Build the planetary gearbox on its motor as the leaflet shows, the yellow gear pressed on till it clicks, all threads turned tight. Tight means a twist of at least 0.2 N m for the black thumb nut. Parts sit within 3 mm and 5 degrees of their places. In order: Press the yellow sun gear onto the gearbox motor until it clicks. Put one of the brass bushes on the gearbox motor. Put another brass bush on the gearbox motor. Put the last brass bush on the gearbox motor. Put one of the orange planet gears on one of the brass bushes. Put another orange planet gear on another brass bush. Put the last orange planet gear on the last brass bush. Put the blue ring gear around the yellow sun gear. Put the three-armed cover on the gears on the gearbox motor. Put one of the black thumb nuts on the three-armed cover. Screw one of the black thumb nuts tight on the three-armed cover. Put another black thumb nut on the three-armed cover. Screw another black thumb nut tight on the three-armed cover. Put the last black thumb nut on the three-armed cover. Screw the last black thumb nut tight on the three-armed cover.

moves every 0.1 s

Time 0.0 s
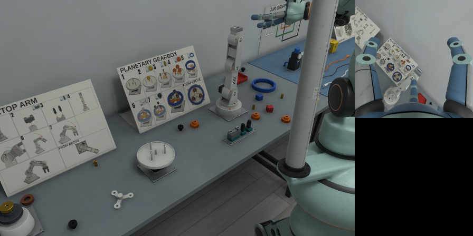C535 R572571521408508539539495592142t500418647i571541647m429541647e625516424

Rt500501500i499500500m501500500
R500504500499500496500t500512500i490494500m510494500
R500509500496499489500
R504516499492500480500t500511499i491495499m509495499
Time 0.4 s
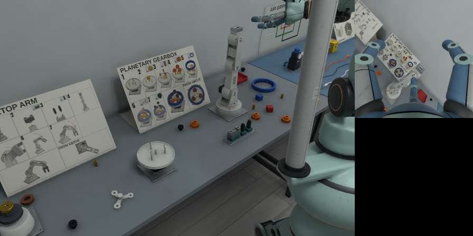C535 R572574521409519538537494593126t500429647i561535647m439535647e625516423

R512524498489502471500t500507499i491495499m509495499
R520525499485507471500t500506500i490495500m510495500
R525521501481514478500t500505500i490494500m510494500
R527516503480521486500t500505500i489494500m511494500
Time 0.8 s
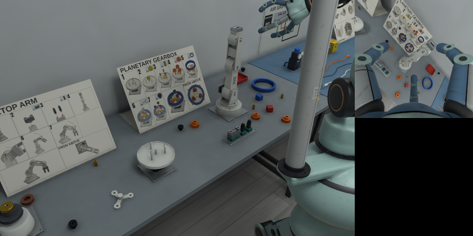C535 R582585521429559539549501587104t500437647i550529647m450529647e626518415

R527511504480527494500t500507500i490494500m510494500
R525508503481531500500t500508500i490494500m510494500
R524506504482533504500t500509500i490494500m510494500
R523504504484533507500t500509500i490494500m510494500
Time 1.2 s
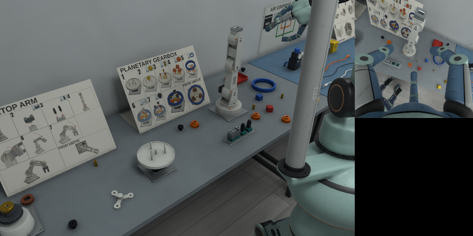C535 R593588523449570549582523553079t500446646i539522647m461522647e627519409

R523504504486535509500t500509500i490494500m510494500
R523505503487535510500t500510500i490494500m510494500
R523506503488535511500t500512500i489494500m510494500
R522506503491531510500t500512500i489494500m511494500
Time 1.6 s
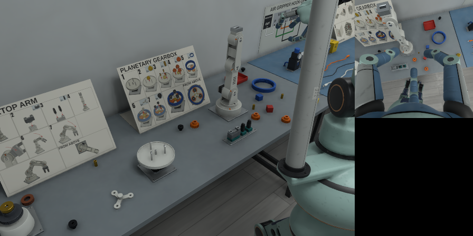C535 R604591525465574558591542501052t500459647i527515647m473516647e627521404

R519506502493526508500t500512500i490494500m510494500
R516505501494522507500t500512500i495497500m505497500
R512504501496517506500t500512500i497498500m504498500
R508503501497511504500t500503499i495497498m505497498
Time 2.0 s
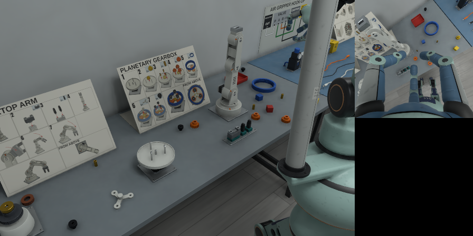C535 R610593525476575561582550472031t500474647i520511647m481511647e627521403

Rt500511495i482490491m518490491
R501500500500501500500t500504499i495497498m505497498
Rt500513496i488493494m512493494
Rt500499503i510506505m490505505
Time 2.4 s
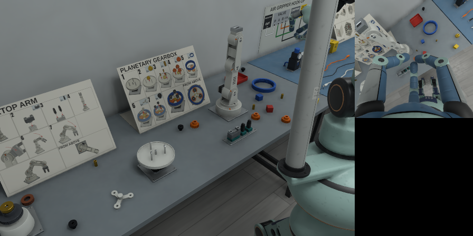C535 R611593525477575561581550470007t500483643i508505642m492505642e627521403

R502502503500497497500i509505504
R506505508500493493500
R511509515500488489500
R516513521500482484500
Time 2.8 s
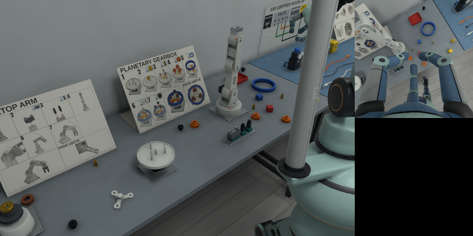C535 R614596530478578558590539482026t500479647i518510646m482510647e625520408

R520516524500478481500
R522517525500477481500
R522516525500477482500
R522516524499476482500
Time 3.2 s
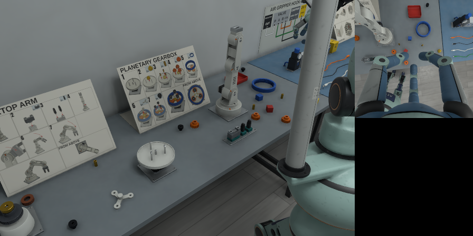C535 R624603540481584550598513516026t500479647i518510646m481510647e623516427

R522516523499476482500
R523517523499475483500
R523516523498475484500
R524517523498475485500
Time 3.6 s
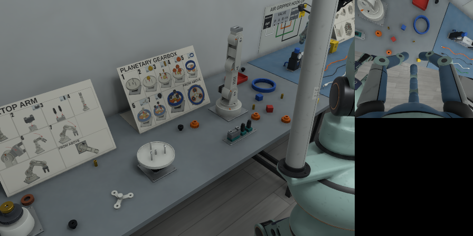C535 R634610550485590541585491552026t500479647i518510646m481510647e625516445

R523516523498475486500
R523517524497474486500
R523517524497474486500
R523516524497474487500
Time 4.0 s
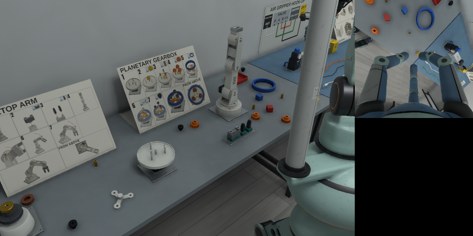C535 R645618560489594531555480581026t500479647i518510646m481510647e630520463

R523516524496474488500
R524517524495473489500
R524517524495473490500
R524517524495473491500
